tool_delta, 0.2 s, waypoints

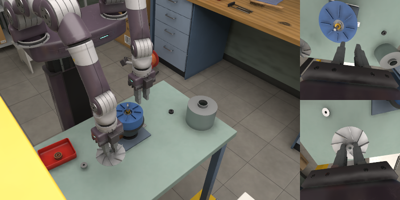R -128 741 577, 1 100 0, 77 0 64, 21. L -21 675 781, 0 100 -1, 77 1 64, 28. Base. Camera 886, 1 66 75, 100 -2 0

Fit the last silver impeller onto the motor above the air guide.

R506510453500501500479 L505554500499501500507 B500500500
